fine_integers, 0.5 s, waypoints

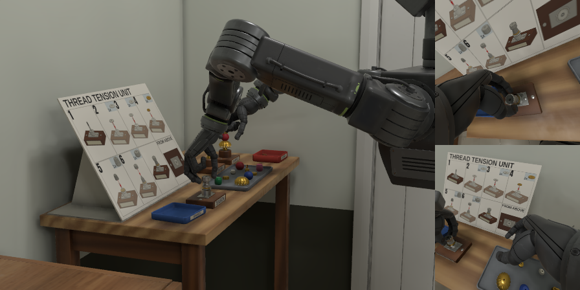R 588 -39 138, -12 54 -84, 98 21 0, 20, tips 13 17 104, 12 62 105, 5 37 62, -8 34 56, -18 33 50. L 545 135 66, -21 -17 -96, -77 -57 27, 25, tips 13 -21 104, 20 -58 106, 5 -58 105, -8 -34 55, -18 -33 49. Base. Camera -281 1354 409, 54 -83 -18, -84 -54 0
58753,-3857,13756,-16575,-20614,-4965,1974,1287,1706,10426,1242,6215,10541,501,3664,6184,-818,3399,5559,-1794,3299,4980,54545,13454,6593,25781,-12958,-1663,2468,1255,-2059,10424,2020,-5821,10564,526,-5753,10481,-815,-3355,5519,-1801,-3337,4928,0,0,0

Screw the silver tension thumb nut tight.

58753,-3909,13729,-16579,-20617,-4957,1925,1273,1711,10426,1223,6185,10539,485,3617,6180,-820,3403,5573,-1792,3319,5009,54427,13440,6639,28798,1387,210,2465,1255,-2011,10425,2044,-5778,10564,525,-5736,10477,-823,-3342,5461,-1801,-3236,5026,0,-4,-2
